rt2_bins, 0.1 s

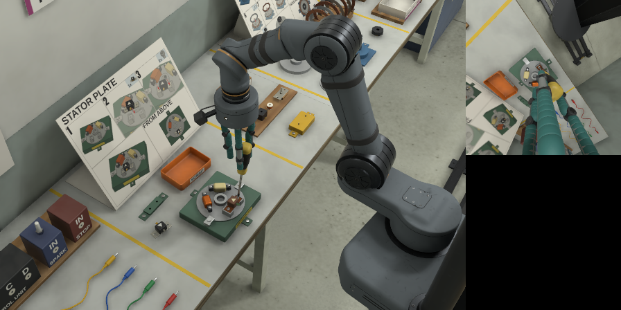R 510 83 209, -7 -1 -100, -97 -23 7, 38. Base. Camera -126 826 1274, 45 -51 -73, -74 -67 1

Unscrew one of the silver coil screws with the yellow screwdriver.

0 127 128 128 129 129 86 212 128 128 128
